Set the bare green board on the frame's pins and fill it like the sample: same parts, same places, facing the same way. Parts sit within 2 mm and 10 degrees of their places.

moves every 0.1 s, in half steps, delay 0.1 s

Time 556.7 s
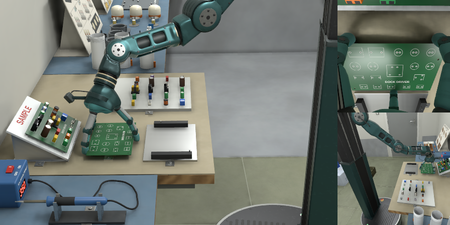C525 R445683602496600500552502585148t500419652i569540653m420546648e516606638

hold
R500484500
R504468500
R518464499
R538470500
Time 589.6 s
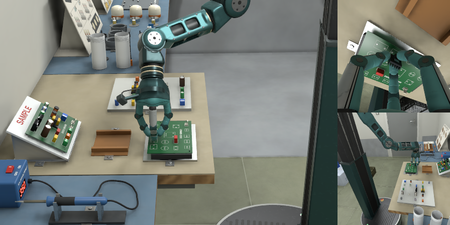C525 R481675592500600500500500600015t500484653i514508653m487508653e536597640

R500508502500502498500
R500508502
R498508500
R500506500
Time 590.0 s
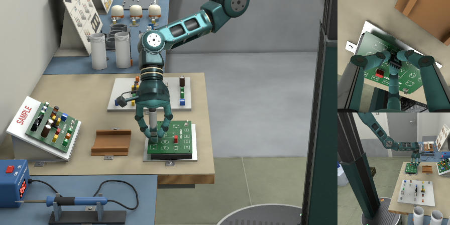C525 R481677592501600500501500600015t500484653i514508653m487508653e535596639

R500506500
hold
hold
hold
R500502500i499500500m501500500
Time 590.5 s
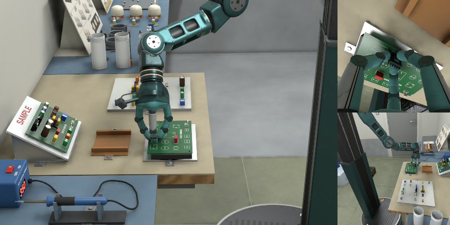C525 R481678592501600500501500600015t500484653i514508653m487508653e535596639

hold
R500502500t500499500i501500500m499500500
Rt500498500i501501499m499501499
Rt500497500i502501500m498501499
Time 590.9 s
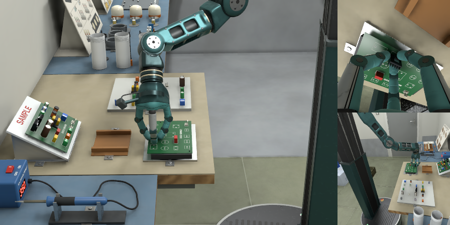C525 R481678592501600500501500600017t500483653i515508653m485508654e535596639

Rt500496500i503502500m498501500
Rt500495500i507504500m494503500
R500498500t500497500m496502500
R500482500
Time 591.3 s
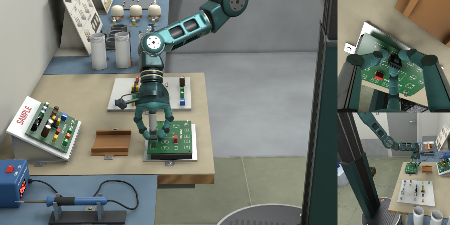C525 R481678592501600500501500600028t500478653i520511653m481511653e535596639

R500464502500500502500i501500500
R497462514i499499500
R494468530m500500499
R483480561
